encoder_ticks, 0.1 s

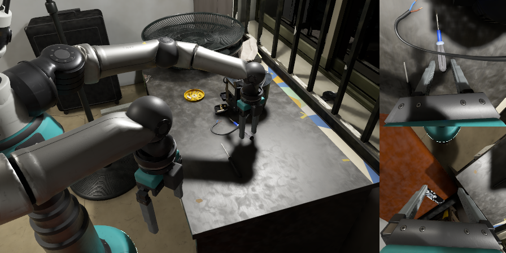R joints 109 11 -101 87 -71 84 -106, 399 41 200, 0 0 -100, 0 100 0, 80. L joints 67 68 -78 55 89 -77 -45, 394 525 18, 0 -1 -100, 52 85 -1, 40. Torso joints 161. Camera 635 -219 698, -41 65 -64, 87 50 -6
3291,2177,904,3043,1242,3009,837,80,2808,2823,1160,2679,3060,1168,1536,40,161

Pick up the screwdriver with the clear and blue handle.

3291,2177,904,3042,1242,3009,837,80,2800,2817,1160,2671,3061,1178,1534,40,161
